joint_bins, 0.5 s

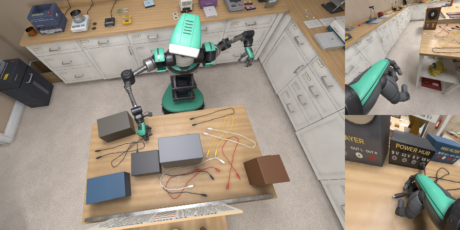R joints 116 62 -91 80 85 -55 43, 707 -339 8, 9 35 -93, 96 -28 -1, 18, tips 17 24 106, 17 70 108, 7 44 74, -10 40 66, -22 39 59. L joints 138 143 -62 133 110 -94 38, 255 452 131, 26 -39 -88, -82 -57 1, 17, tips 17 -24 107, 17 -69 108, 6 -43 74, -10 -40 66, -21 -40 59. Torso joints 100. Base. Camera 1086 -149 1110, -43 0 -90, 10 99 -5

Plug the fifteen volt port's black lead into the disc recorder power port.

123 127 127 129 125 133 131 48 128 128 128 128 128 128 128 128 128 128 128 128 128 128 128 128 128 128 128 128 128 128 47 128 128 128 128 128 128 128 128 128 128 128 128 128 128 128 128 128 128 128
